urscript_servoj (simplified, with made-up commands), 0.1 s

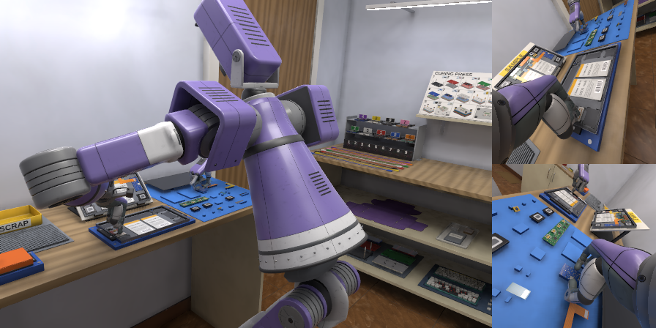R joints 94 43 -80 59 117 -69 -85, 561 -230 812, 0 0 -100, 1 100 0, 13, tips 18 27 107, 17 65 109, 7 44 70, -10 40 62. L joints 51 80 -50 125 67 -37 -1, 393 234 831, 0 -1 -100, -70 71 -1, 0, tips 21 -44 80, 17 -46 124, 7 -43 74, -10 -40 66. Torso joints 414. Base. Camera -536 728 1316, 64 -72 -25, -74 -67 5
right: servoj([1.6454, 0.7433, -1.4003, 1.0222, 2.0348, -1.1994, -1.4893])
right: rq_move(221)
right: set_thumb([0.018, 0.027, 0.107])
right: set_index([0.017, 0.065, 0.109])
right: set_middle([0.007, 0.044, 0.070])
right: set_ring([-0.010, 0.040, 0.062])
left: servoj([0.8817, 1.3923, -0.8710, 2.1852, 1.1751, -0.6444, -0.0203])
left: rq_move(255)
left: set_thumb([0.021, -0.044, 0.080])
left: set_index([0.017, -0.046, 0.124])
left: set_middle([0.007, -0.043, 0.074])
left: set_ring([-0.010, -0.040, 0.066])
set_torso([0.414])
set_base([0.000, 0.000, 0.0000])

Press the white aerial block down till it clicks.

right: servoj([1.6811, 0.7561, -1.4411, 1.0437, 2.0619, -1.1936, -1.4759])
right: rq_move(255)
right: set_thumb([0.017, 0.029, 0.105])
right: set_index([0.018, 0.061, 0.107])
right: set_middle([0.006, 0.044, 0.068])
right: set_ring([-0.010, 0.040, 0.060])
left: servoj([0.8673, 1.3774, -0.8838, 2.1642, 1.1606, -0.6337, -0.0294])
left: set_thumb([0.022, -0.044, 0.080])
left: set_index([0.017, -0.048, 0.125])
left: set_ring([-0.009, -0.041, 0.066])
set_base([0.000, 0.000, 0.0001])
